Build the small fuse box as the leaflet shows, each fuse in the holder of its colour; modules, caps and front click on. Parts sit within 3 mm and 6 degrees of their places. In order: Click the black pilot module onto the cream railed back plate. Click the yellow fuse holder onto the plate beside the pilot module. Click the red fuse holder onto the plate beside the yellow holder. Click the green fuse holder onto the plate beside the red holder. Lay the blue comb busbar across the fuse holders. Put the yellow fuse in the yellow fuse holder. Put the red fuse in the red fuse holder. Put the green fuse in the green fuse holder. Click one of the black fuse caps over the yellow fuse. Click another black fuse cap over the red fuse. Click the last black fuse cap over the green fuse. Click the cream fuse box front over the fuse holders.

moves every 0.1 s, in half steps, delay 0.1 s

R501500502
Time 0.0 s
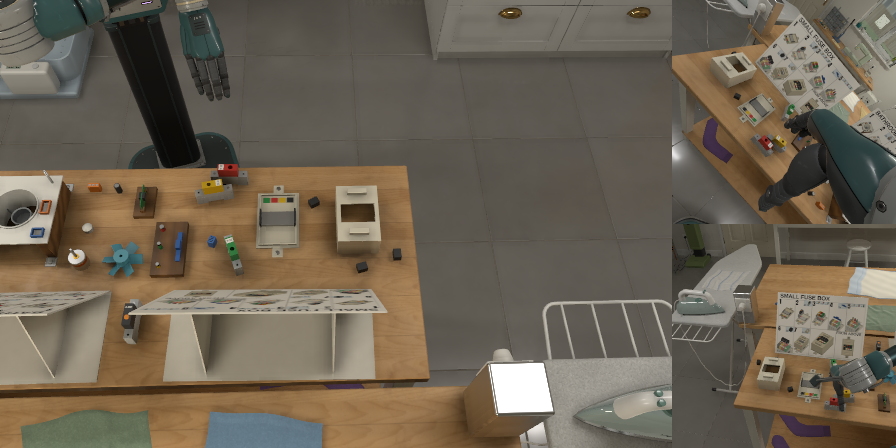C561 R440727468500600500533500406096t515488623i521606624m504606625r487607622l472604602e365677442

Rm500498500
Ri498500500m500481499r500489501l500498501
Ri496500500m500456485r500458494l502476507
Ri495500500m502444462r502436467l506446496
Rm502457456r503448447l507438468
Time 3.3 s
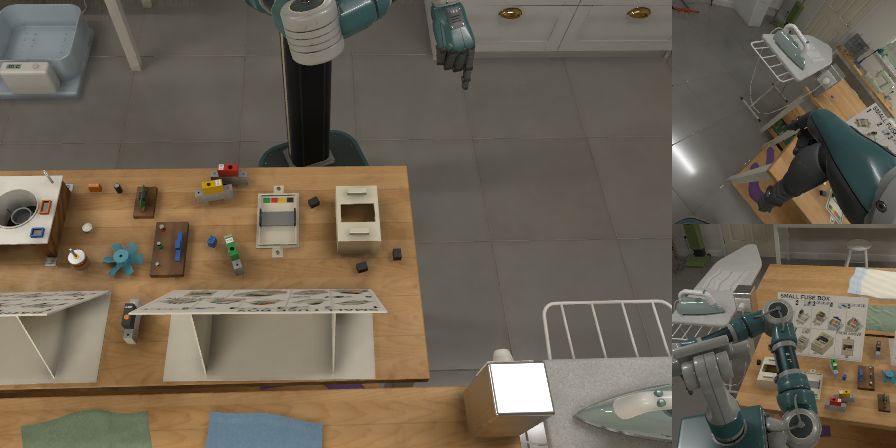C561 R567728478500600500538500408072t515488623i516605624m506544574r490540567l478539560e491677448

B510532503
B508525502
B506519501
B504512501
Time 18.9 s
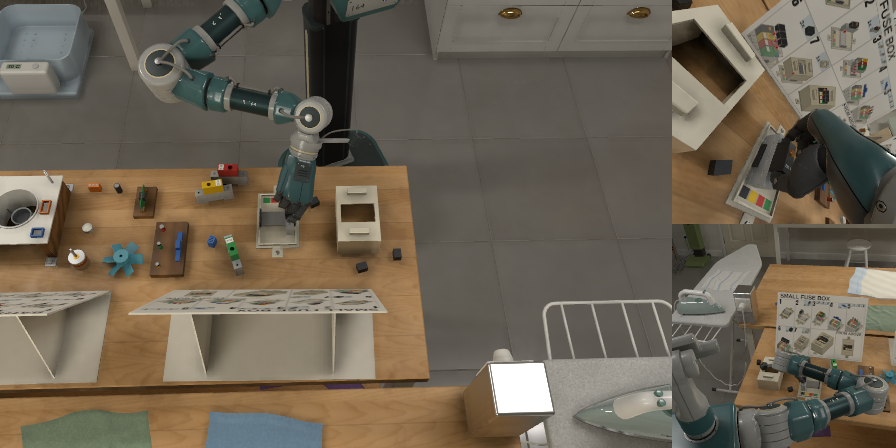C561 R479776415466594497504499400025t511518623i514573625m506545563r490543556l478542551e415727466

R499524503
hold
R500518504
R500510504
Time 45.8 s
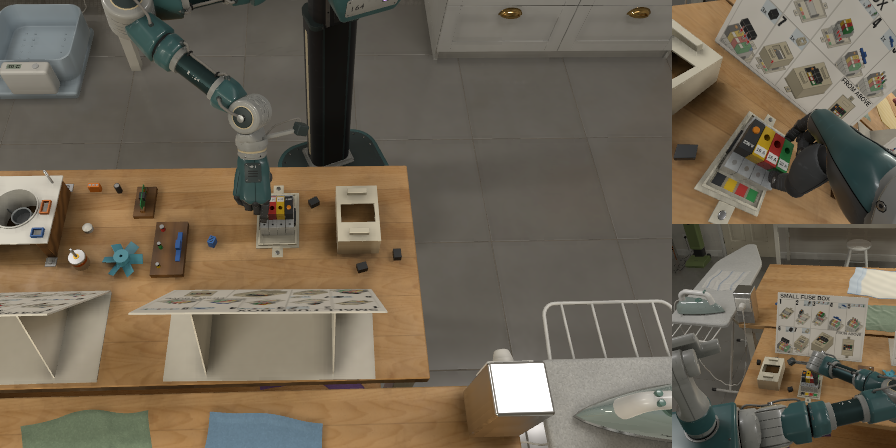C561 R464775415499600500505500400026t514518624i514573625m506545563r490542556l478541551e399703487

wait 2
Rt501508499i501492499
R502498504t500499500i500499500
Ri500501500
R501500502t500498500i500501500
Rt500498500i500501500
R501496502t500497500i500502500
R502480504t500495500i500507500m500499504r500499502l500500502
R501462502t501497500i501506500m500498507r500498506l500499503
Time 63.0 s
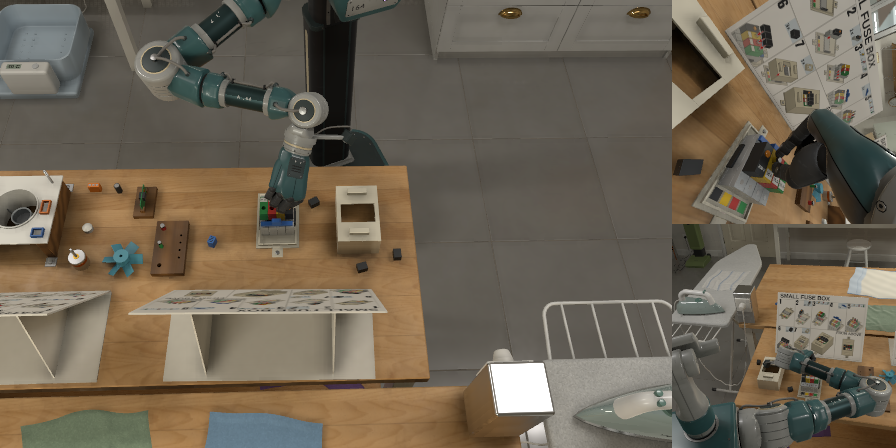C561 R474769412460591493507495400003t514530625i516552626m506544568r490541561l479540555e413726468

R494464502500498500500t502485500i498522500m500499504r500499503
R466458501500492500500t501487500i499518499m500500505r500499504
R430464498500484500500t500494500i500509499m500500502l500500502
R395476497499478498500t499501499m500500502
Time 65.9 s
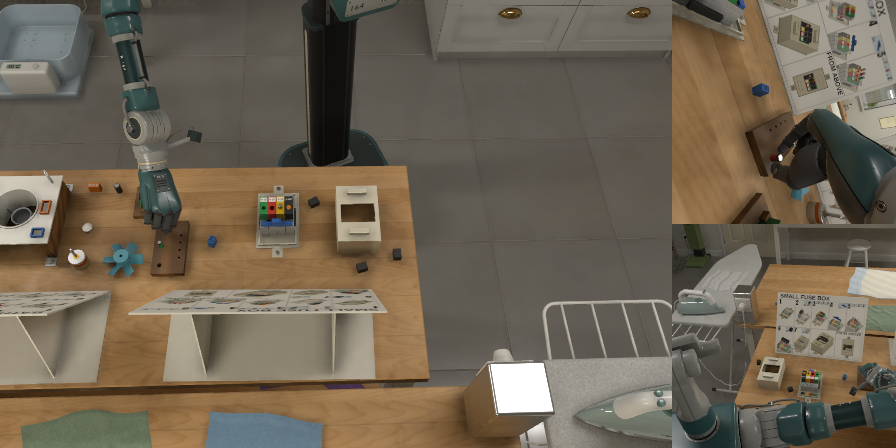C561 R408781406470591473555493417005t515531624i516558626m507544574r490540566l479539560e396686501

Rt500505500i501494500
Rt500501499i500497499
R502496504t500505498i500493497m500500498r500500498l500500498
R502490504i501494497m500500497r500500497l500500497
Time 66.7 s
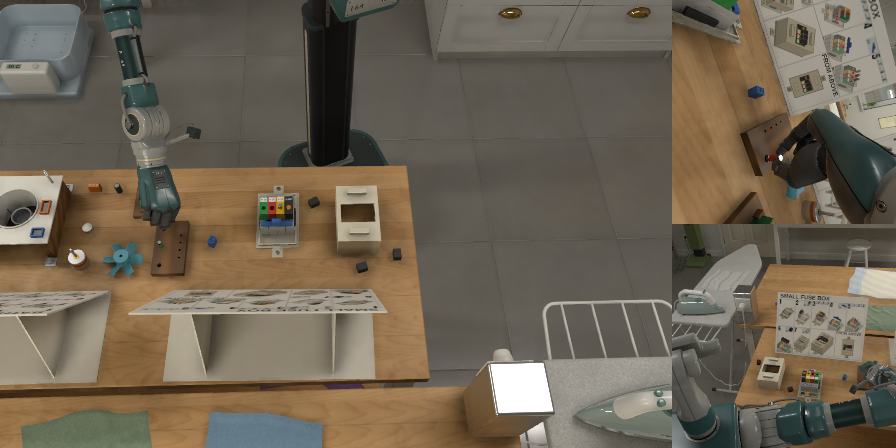C561 R409776406470591473554493416001t515533624i516554626m507544571r490540563l479539556e397682503

R579452509500518500500
R604452512500524500500m500500497r499501498l500501499
R619456512500526500500
R621464511501528502500
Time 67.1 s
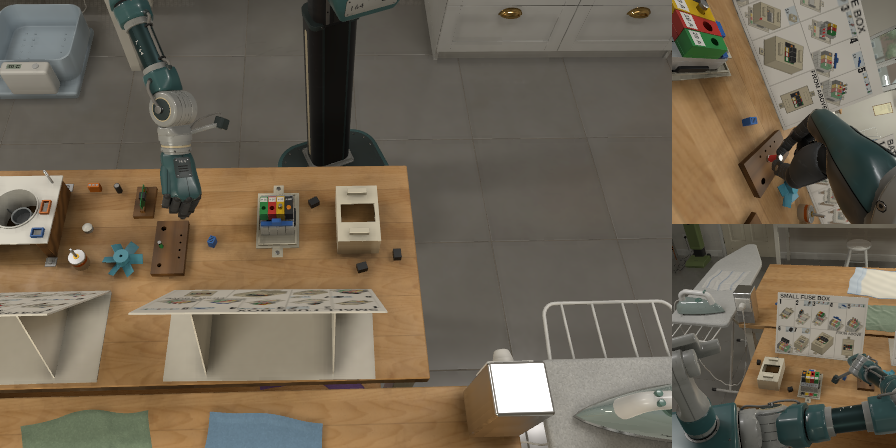C561 R427766408467592478541493409001t515533624i516554626m507544567r490540560l479540554e395689504

R623472510501530502500
R621478511500530500500
R613486512500526500500
R601496511501524502500
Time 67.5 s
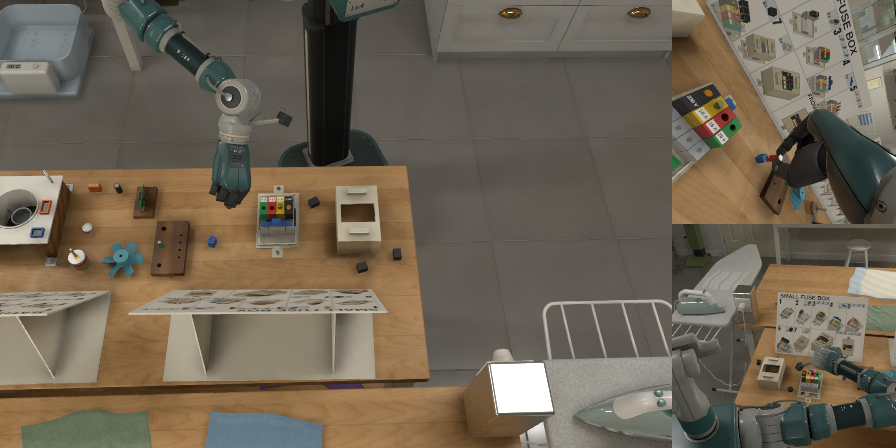C561 R453761411463592485521492402001t515533624i516554626m507544566r490541560l479540554e399705486

R580506511501520502500
R558514509503514501500
R533516506
R515516505500504500500
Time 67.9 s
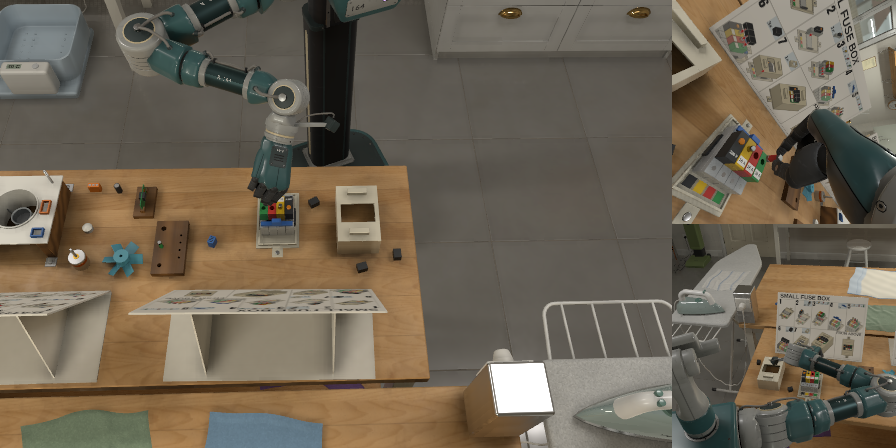C561 R469763413462592491508494401001t515533624i516554626m507544566r490541560l479540554e408717472

R503510503
R502504504
hold
hold
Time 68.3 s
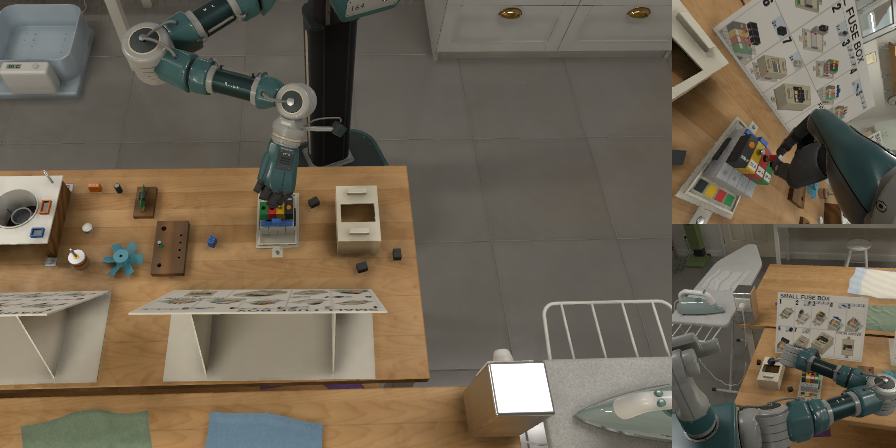C561 R469765413462592491507493400001t515533624i516554626m507544566r490541560l479540554e409718472

R500500500501498502500
R499502498
R500502500
hold
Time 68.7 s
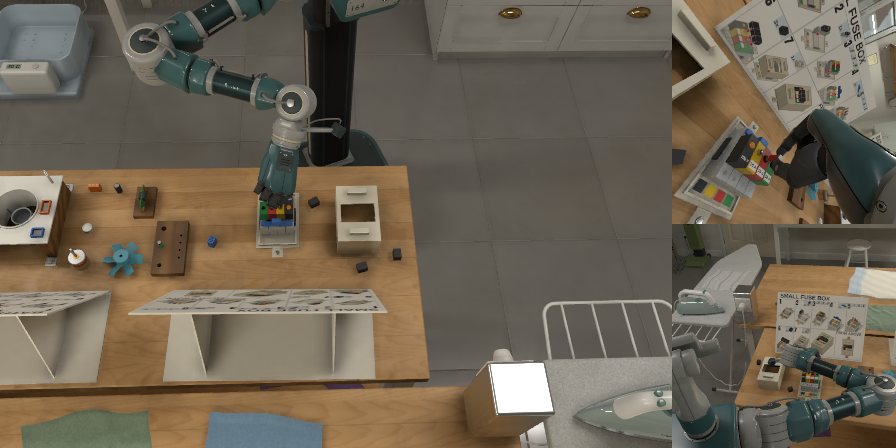C561 R469765413461592491508494400001t515533624i516554626m507544566r490541560l479540554e409719472

R502502504498500501500
R501504502
R501506502
R501506502
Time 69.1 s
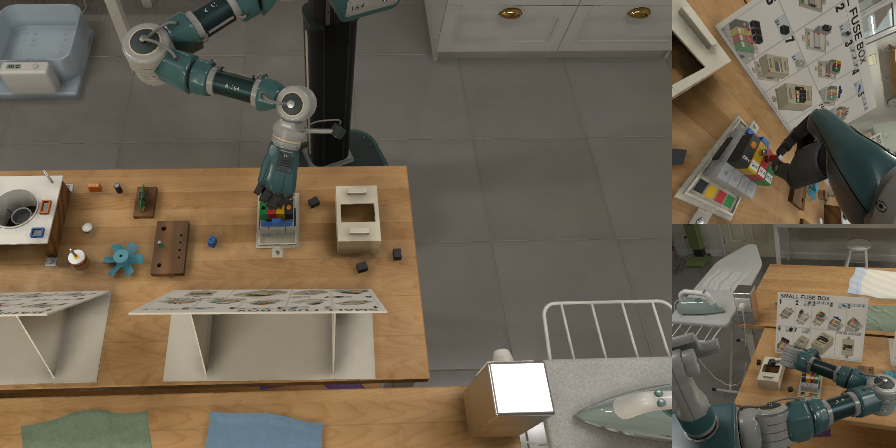C561 R469766413461592491508493401001t515533624i516554626m507544566r490541560l479540554e409719472

hold
hold
hold
R503502503
R503504503
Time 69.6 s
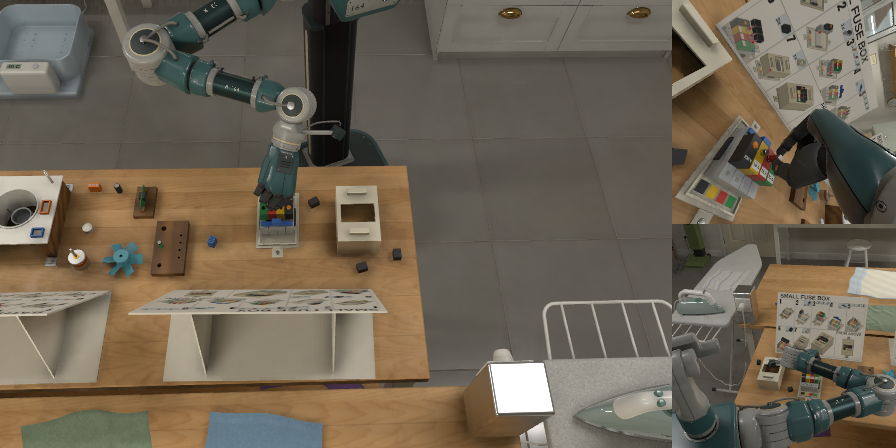C561 R469767413461592491508493401001t515533624i516554626m507544566r490541560l479540554e409719472

R501508502
R501508502
R501506502
R501504502
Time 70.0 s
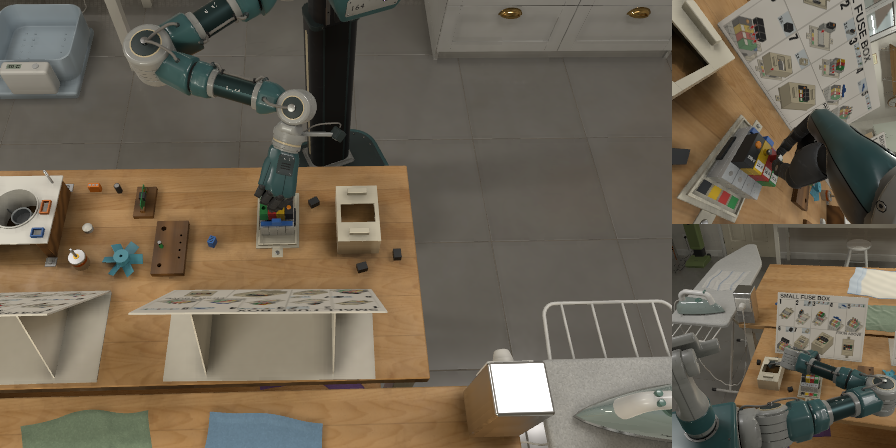C561 R469769413461592491508493401001t515533624i516554626m507544566r490541560l479540554e409720472

hold
hold
R501500502
hold
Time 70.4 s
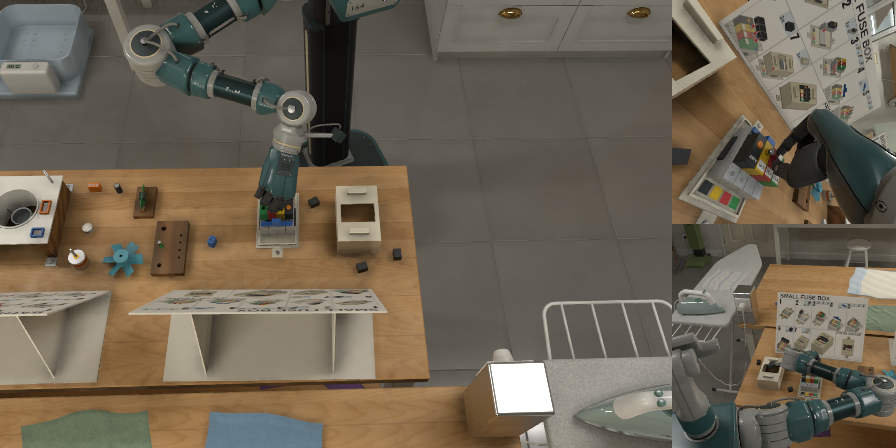C561 R469769413461592491508493401001t515533624i516554626m507544566r490541560l479540554e409720472

Rt500504499i501495498r500501499l500500499
Rt500501500i500498500l500500499
R502502504t500499500i500501500r500499500l500500501
Rt500499500i500501500r500499501l500500501
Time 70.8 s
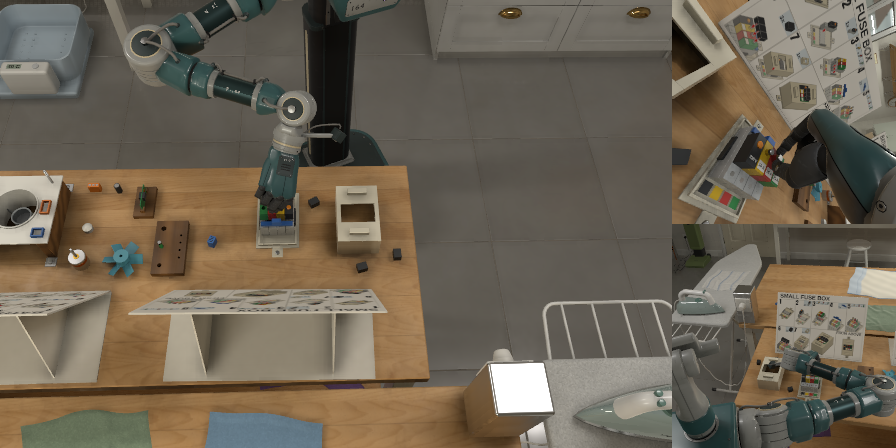C561 R469769413461592491508493401002t515533624i516555626m507544566r490541559l478540553e409720472

Rt501498500i500502499
R501502502t501496500i500502499
R501498502t501492500i499508499m500500501r500500501l501500501
R502482504t501485500i499515500m500501503r500500502l501500502
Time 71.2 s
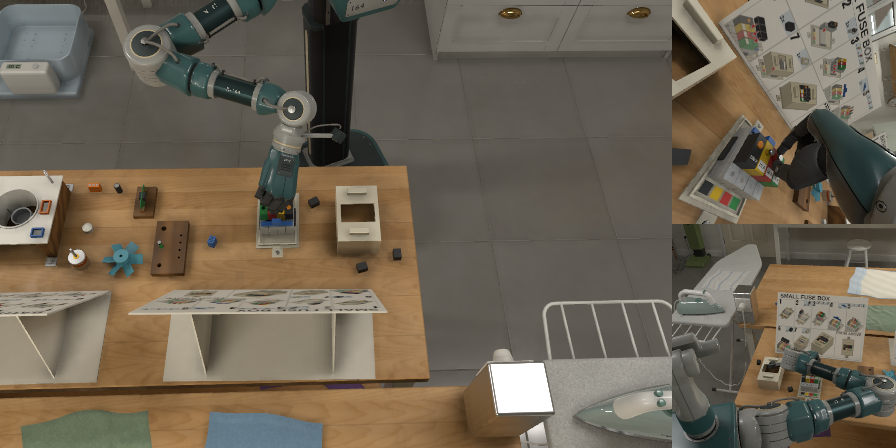C561 R469769412461592491508493401005t515530623i516558625m507544566r490540560l478540555e409720472

R496466502t501483501m500501504r500500504l500500502
R470458495500500500500t500492501m500501504r500500504
R438462486t500501500l500500502
R407474478t500506500m500500502r500500502
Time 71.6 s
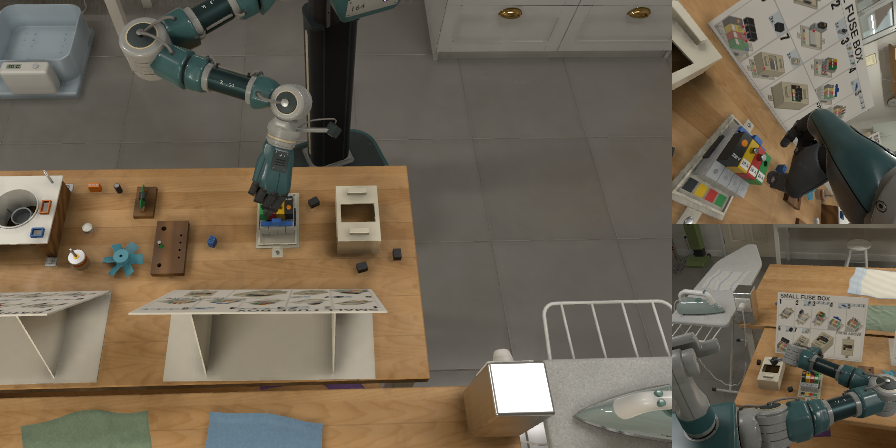C561 R465763411461592491508494401026t516516624i515571625m507545570r490540564l478540557e407717474

R387488472
R381498468m499500502r500500501l500500501
R381504468499500498500e477450561
R381514468t499500500m500499501
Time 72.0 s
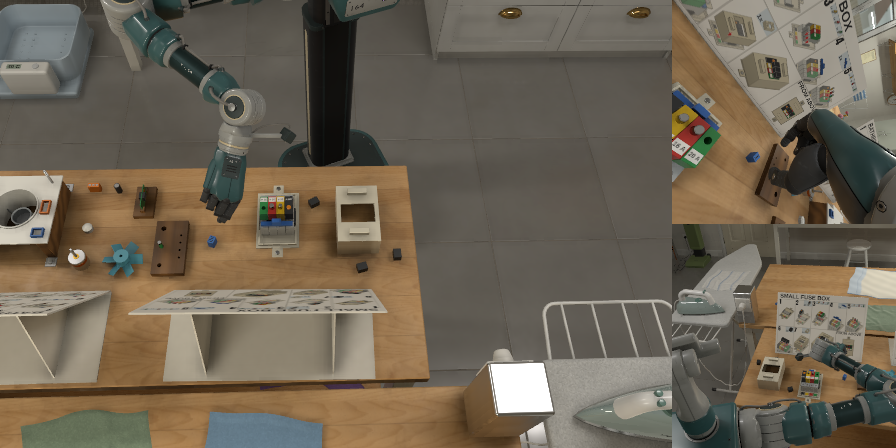C561 R437761403461592491508494400021t516522624i515571625m506545573r490540566l478540558e398701491

R384520470m500499501
R394530474l501499501
R411536478m500500501
R438542484m500500501
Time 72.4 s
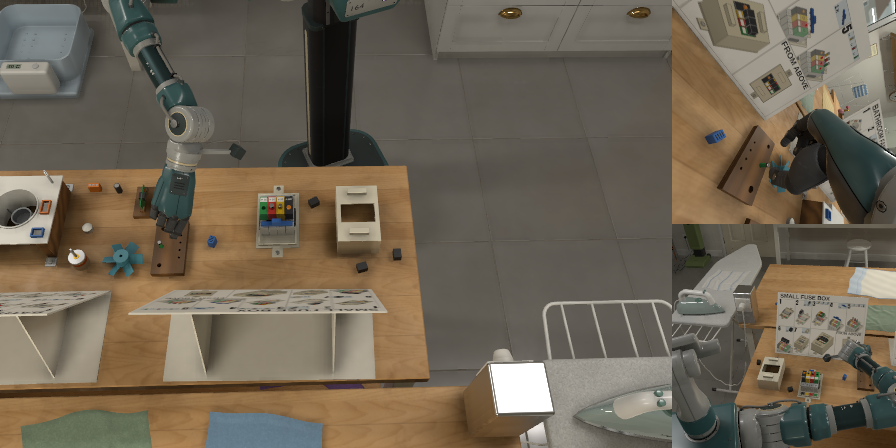C561 R416766397461592491508494401021t515522624i515571625m506544573r490540566l478539559e396697495

R459542491
R481532497
R494520500498502501500
R501510502
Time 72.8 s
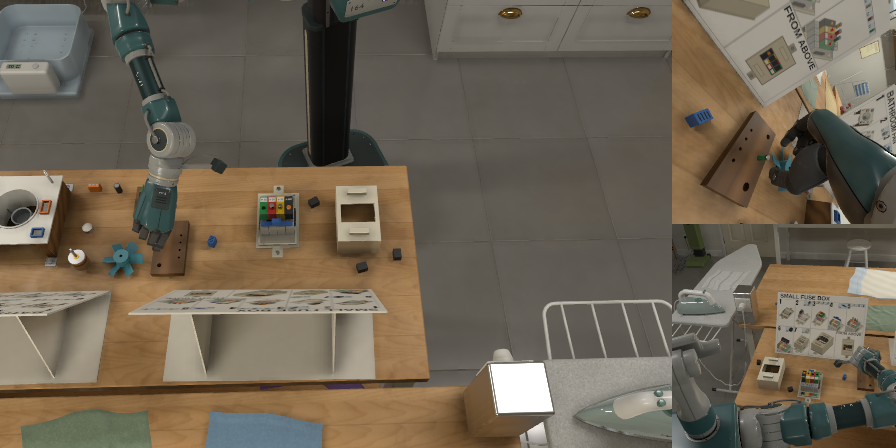C561 R408774395461592491508493401020t515522624i515571625m506544574r490540566l479539559e396697494

hold
hold
hold
R503508503t500505500i500496500
R503518503
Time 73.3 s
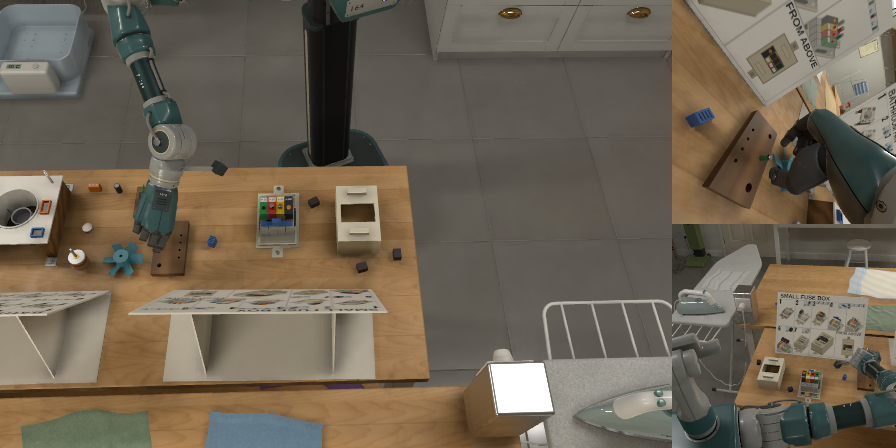C561 R408775395461592491507493401020t515522624i515571625m506544574r490540566l479539559e397698494

R503520501500498500500
R500514500t500504500i500496500
R501508502t500504500i500496500
R502506504t500504500i500496500
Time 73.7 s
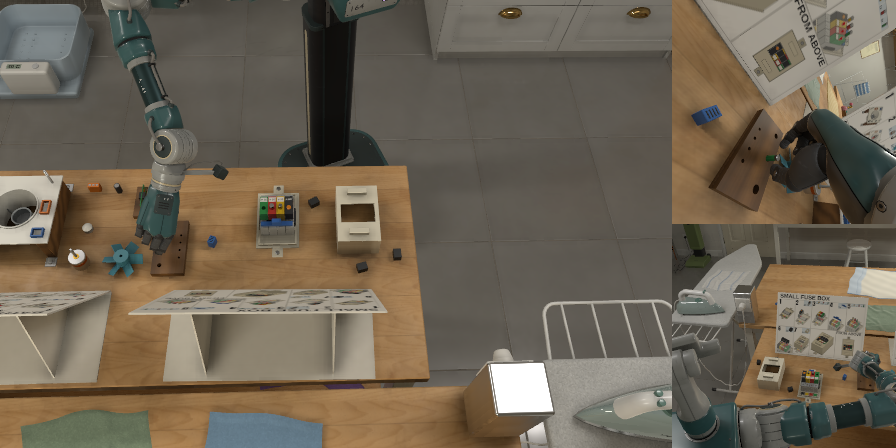C561 R408779395461592491508493401012t515528624i516567625m506544574r490540566l479539559e397699493

Rt500504500i500496500
Rt500504500i500496500
Rt500504500i500496500
Rt500504500i500495500
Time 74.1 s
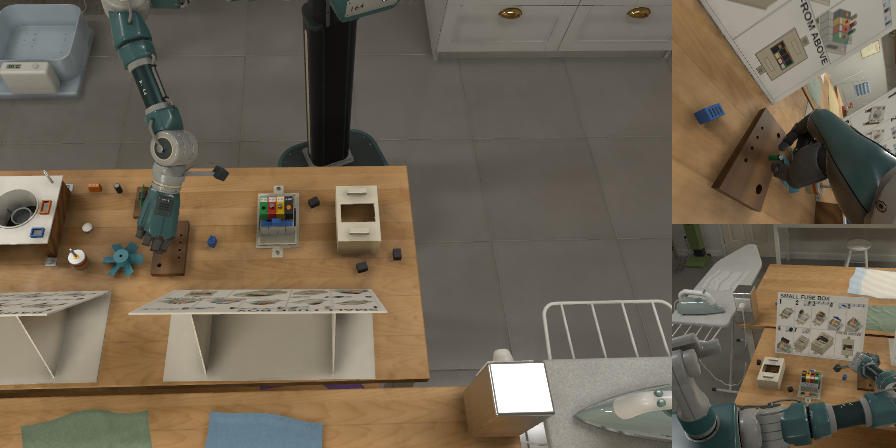C561 R408780395461592491508493401005t515533624i516562625m506544574r490540566l479539559e397699492

Rt500504500i500495500
R503496501t500504500i501495500
R503492501t500504500i501495500
R502488504t500502499i500497499
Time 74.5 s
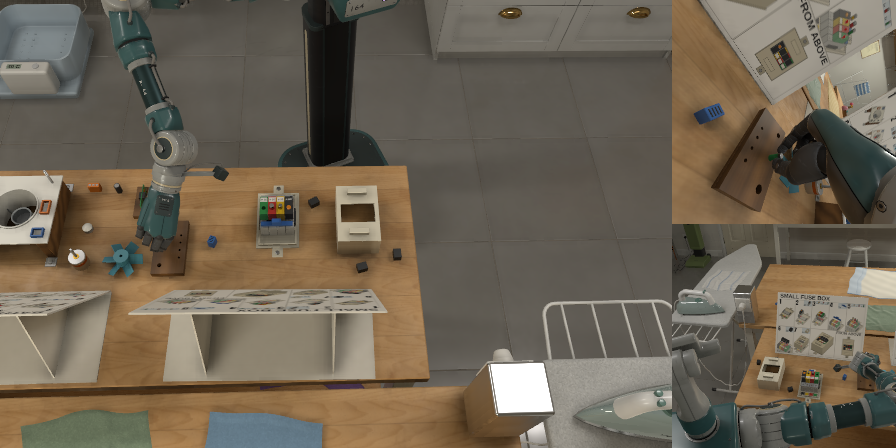C561 R409780395461592491508493401000t515536625i516558626m506544574r490540566l479539559e397699492

R502478504t500506498i500494498m500500497r500500498l500500498
R506470504r500500497
R521462509t500508498i501494498m500500497l501500497
R541456516m500500497r500500497
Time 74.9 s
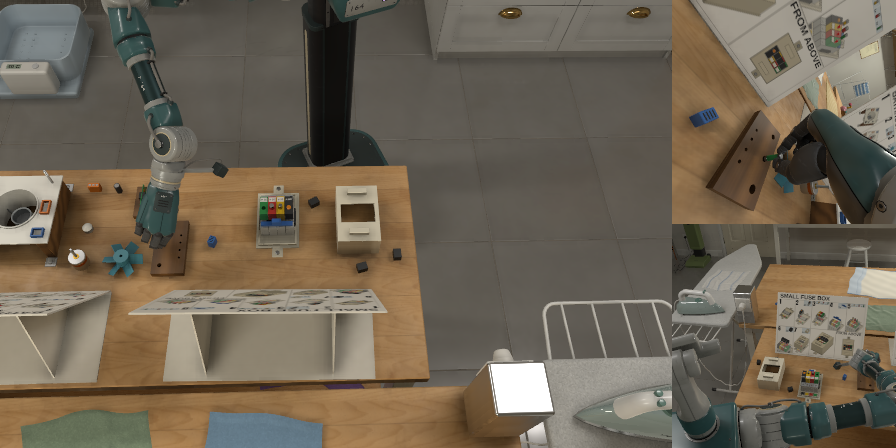C561 R409775395461592490508493401000t515537624i516556626m506544572r490540564l479539558e397697494

R571450525t501507498m500500497r500500497l501501498
R595450531m500500497l500501498
R607456534
R612464536i501493498m500500497r500501498l500501498
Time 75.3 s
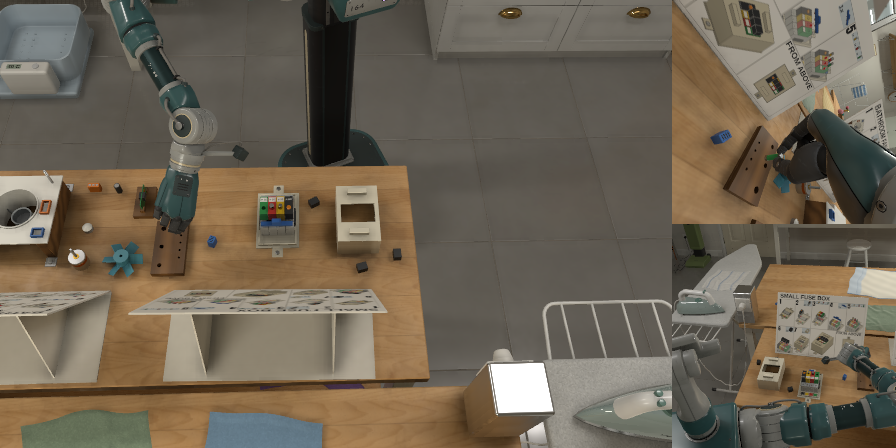C561 R426765400461592490508493401000t515537624i516556626m506544569r490540561l479540555e397698494

R615470538
R614476536
R607486534
R595496531
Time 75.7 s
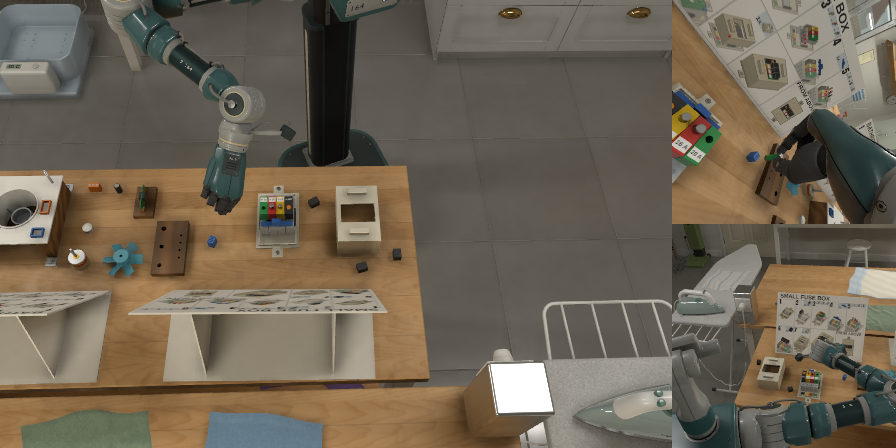C561 R447760407462592490508493401000t515537624i516556626m506544566r490541559l479541553e399704487

R574508524
R553514519
R531518513
R514516507
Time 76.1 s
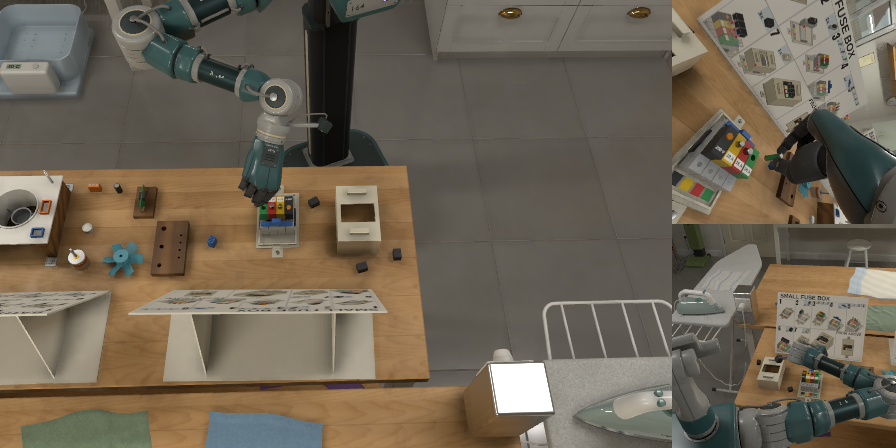C561 R463761412462592491508493401000t515537624i516556626m506544566r490541559l479541553e405714477

hold
hold
R501500502
hold
hold
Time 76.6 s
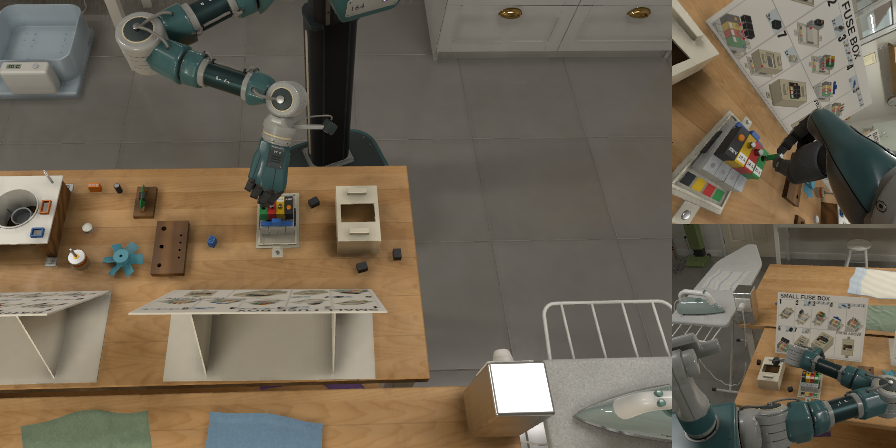C561 R465763413462592491508493401000t515537624i516556626m506544566r490541559l479541553e405715476

R501500502
R501504502501502502500
R501506502
R501506502500500500500
R502506504
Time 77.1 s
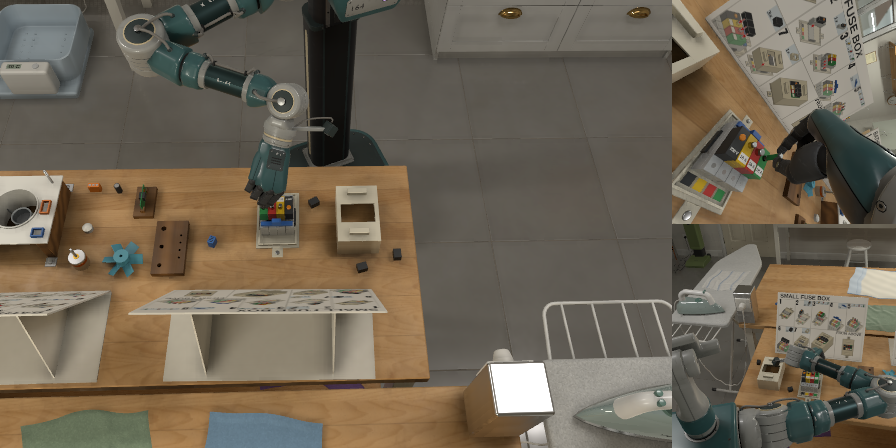C561 R465764413461592492507494400000t515537624i516556626m506544566r490541559l479541553e406716475

R502506504
hold
hold
hold
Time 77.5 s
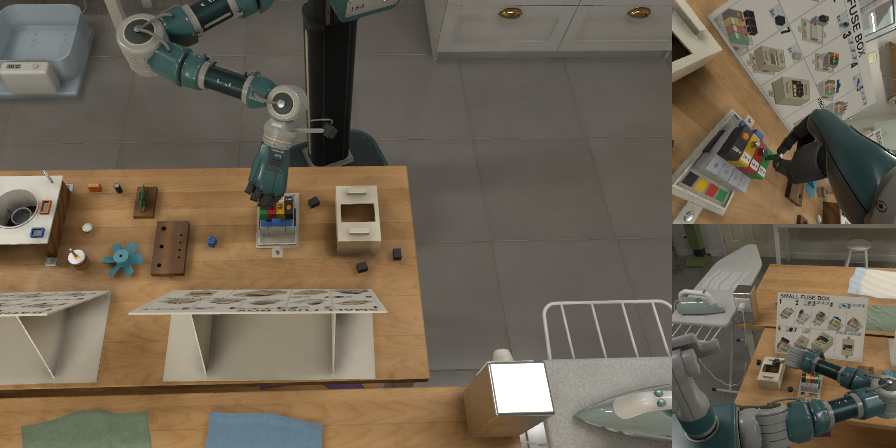C561 R464766413461592491507494400000t515537624i516556626m506544566r490541559l479541553e406716475

R502502504
R502508504
R502512504
R502512504
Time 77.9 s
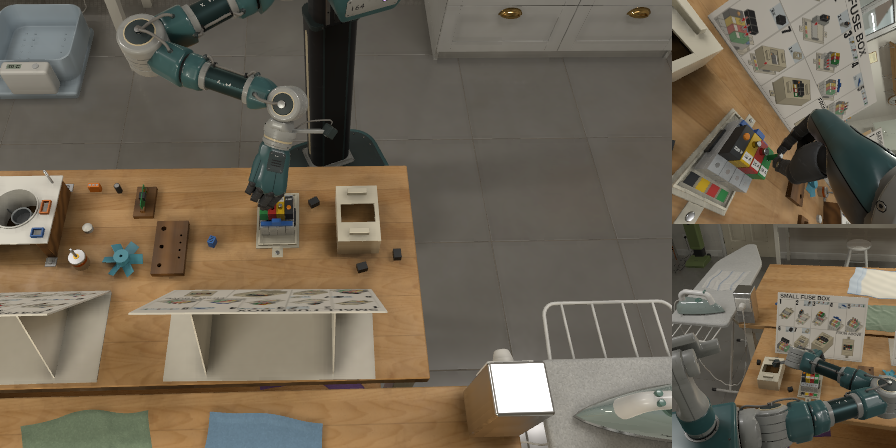C561 R465767413461592491507494400000t515537624i516556626m506544566r490541559l479541553e406716475

R502510504
R501508502
R501504502
hold
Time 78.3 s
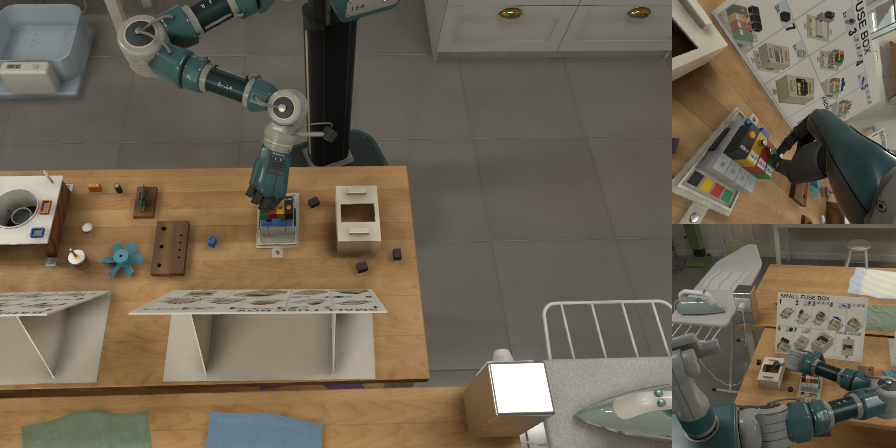C561 R464769413461592491507494400000t515537624i516556626m506544566r490541559l479541553e406717475

hold
Rt501503499i501497499
R501502502t501500500i500499500
Rt500499500i500501500
Rt500498500i499502500
Rt500497500i499503500
R502500504t500496500i499503500
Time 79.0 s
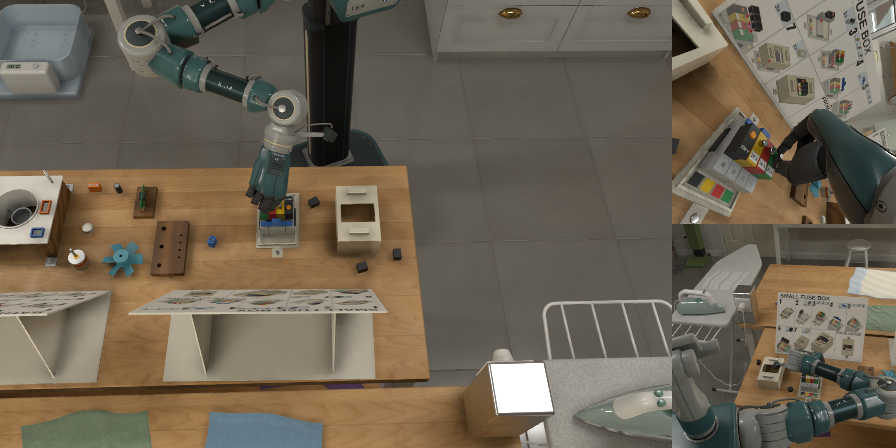C561 R465769413461592491507494400000t515536624i516558626m506544566r490541559l479541553e406717475

R507488506499506498500t500490500i499509500m500500502r500500502l500500502
R515474509500514494500t500483500i499513500m500499505r500499504l500499504e510502487
R527468513500528489500t500482500i499517500r500499504e519512473
R535472518500542485500t500488500m500500505r500500504l500498503e537522457
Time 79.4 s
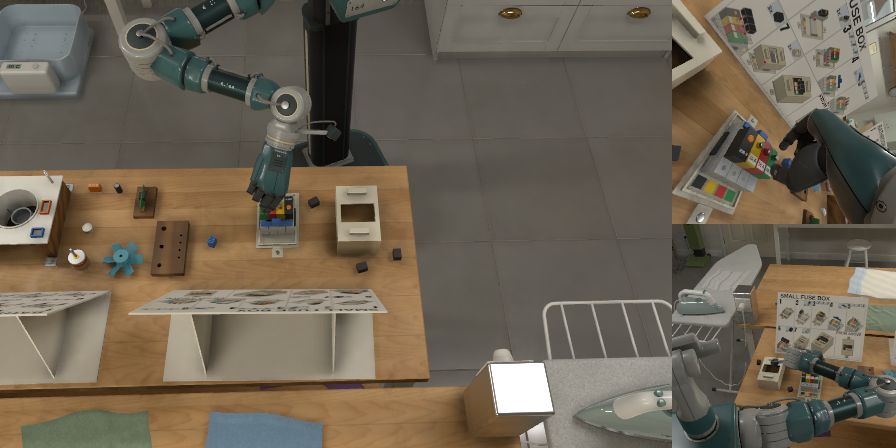C561 R467765415465594495496493400021t515521624i515571626m506543570r490540563l478540557e408718472

R545480521501552480500t500495500m500500502r500500502l500499503
R548486523498558479500m500500503r500500502l500500502
R544494523497552482500m500500502e547516455
R537500522496544484500e534472460
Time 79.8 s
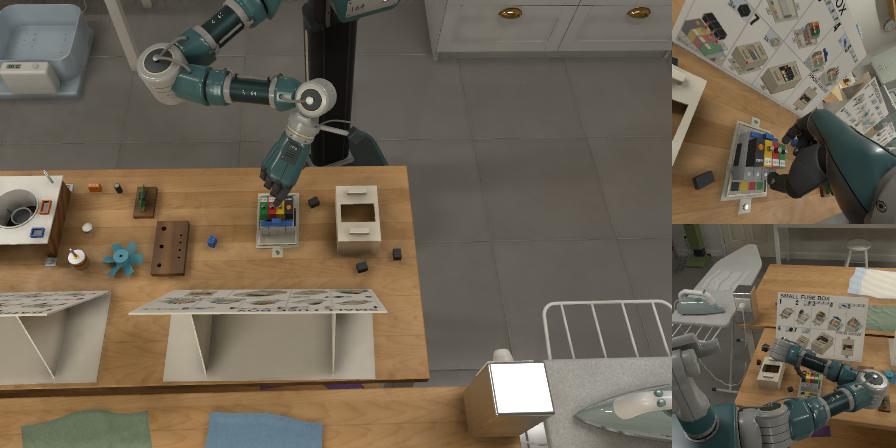C561 R478763419480598506457496410030t515516624i514577626m506543574r490540565l478539559e419724462

R532502521495540487500l501500500e528446463
R538508524492548486500e537442459
R545516525489556483500e547450457
R544534523489554483500e543466463
